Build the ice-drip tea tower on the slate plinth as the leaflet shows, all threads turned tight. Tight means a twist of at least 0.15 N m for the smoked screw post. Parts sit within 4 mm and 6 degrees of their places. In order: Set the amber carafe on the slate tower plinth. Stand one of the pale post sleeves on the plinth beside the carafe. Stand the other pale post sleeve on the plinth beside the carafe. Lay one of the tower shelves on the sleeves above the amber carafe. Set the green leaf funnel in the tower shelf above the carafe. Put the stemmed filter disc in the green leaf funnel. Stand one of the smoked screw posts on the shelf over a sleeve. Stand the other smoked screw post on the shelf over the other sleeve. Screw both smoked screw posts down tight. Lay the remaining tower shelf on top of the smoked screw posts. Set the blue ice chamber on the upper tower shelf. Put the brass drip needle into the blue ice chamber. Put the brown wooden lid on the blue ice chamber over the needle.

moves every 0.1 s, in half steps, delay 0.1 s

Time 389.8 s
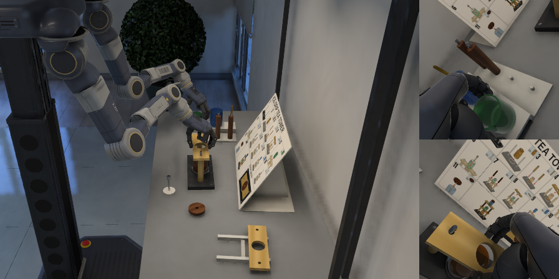C530 R497698589500600498600500505052t515513624i524580625m506580625r490543556l478542551e442655515 L491713676500600500411500546068t515495624i524412625m506412625r490460566l479461559e426658629

R497502497
R497504497
hold
hold
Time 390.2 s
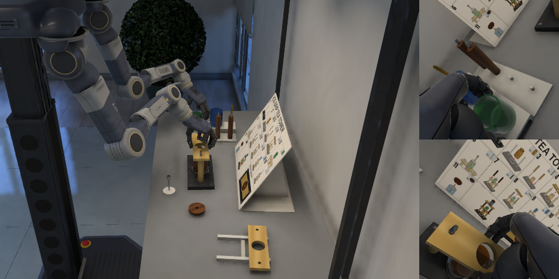C530 R497699589500600498600500505052t515513624i524580625m506580625r490543556l478542551e442655515 L491713676500600500411500546068t515495624i524412625m506412625r490460566l479461559e426658629

Rt500514499i499493500m500493499 Lt500492500i500509500m500508500
Rt500499500i500499500m500499500 Lt500488500i500513500m500512500
Rt500498500i500501500m500501500 Lt500488500m500512500
Rt500498500i500503500m500503500 Lt500497500i500501500m500501500
R497502497t500497500i500504500m500504500 Lt501488498i499505499m500503498r500500498l500500499
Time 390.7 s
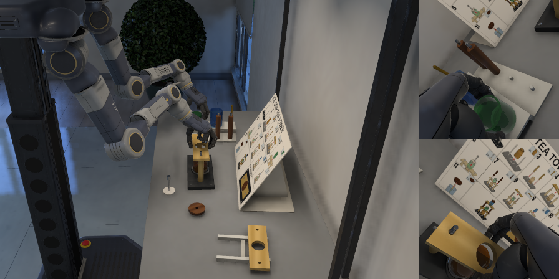C530 R497699589500600498600500505056t515510624i524582625m506582625r490543556l478542551e442655515 L491713676500600500411500546049t515486625i524422625m506422625r490460566l479461559e426658629

Rt500492500i500508500m500508500r500499502l500499501 Lt502476495i498511498m500509497r500500497l500500497
Rt500492500i500507500m500508500r500500504l501497503 Lt502471493i498516497m500513496
Rt500495500m500505500r500499504l501498505 Lr500500497
Rr500498506 Lt502471493i499519497m500516497r500500497l501499498
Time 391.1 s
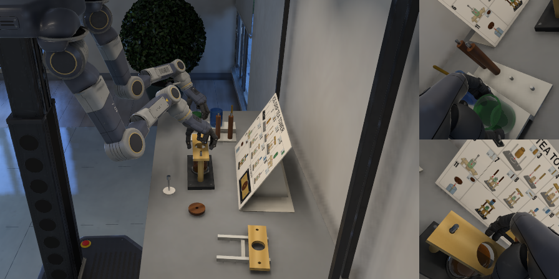C530 R497699589500600498600500506071t515503624i524589625m507590625r490542559l478540553e442655515 L491713676500600500411500546046t516483624i524421625m506422624r490460563l479460556e426658629

Rr500498505 Lt502472493m500515497l501499498
Rr500499504l500501503 L498486499t502474493i499517497m500514497r500500497l501499498
R498496499l500500503 L498468499t501477495i498513498m499511497l500500498
Rr500500502l500500502 L498448493t501481496i498511498m499509498r500499497l500500498
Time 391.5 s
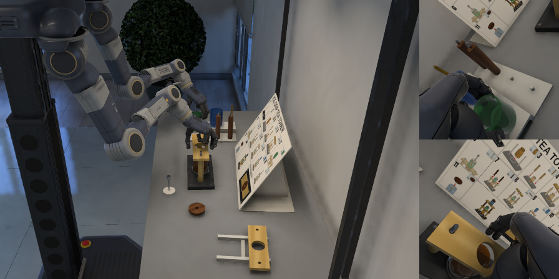C530 R497699589500600498600500506072t515503624i524590625m507590625r490541564l479540557e442655515 L491711676500600500411500545046t515484624i525422625m507423625r490460560l479459554e426658629

R498496499l500500502 L498428487t501483498i499510499m500507499l500500498
R497486497l500500501 L499418470t501485498i499509499r500499498l500499498
R498470496 L503414444t501486498m500506499r500499498
R491456489500490500500 L504420419
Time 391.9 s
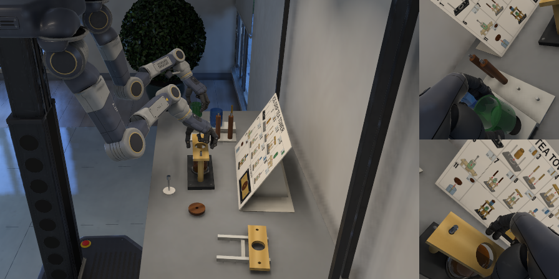C530 R497697589500600498600500506072t515503624i524590625m507590625r490540566l478539559e442655515 L491696671500600500411500545047t515485625i524422625m506423625r490459558l478459552e424659626

R482450479500472500500 L505432400t501486498r500499499
R466456463500458500500 L504448392t501485498r500499499
R450470448502450501500e414526449 L503462394t501483497i499510499m500507498
R442482442502448501500e379530468 L503472399r499499499
